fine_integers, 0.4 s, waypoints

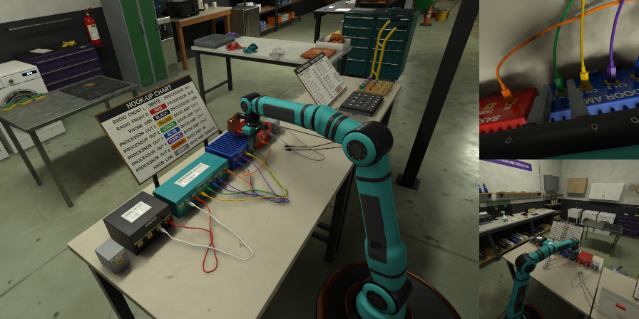R 686 -414 64, 0 0 -100, 31 95 0, 25. Base. Camera 362 739 815, 27 -78 -57, -96 -29 -5
68625,-41431,6447,4918,30979,8,2494,0,0,0

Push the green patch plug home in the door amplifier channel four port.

68711,-41369,4562,4913,30984,4,2494,-6,3,-1
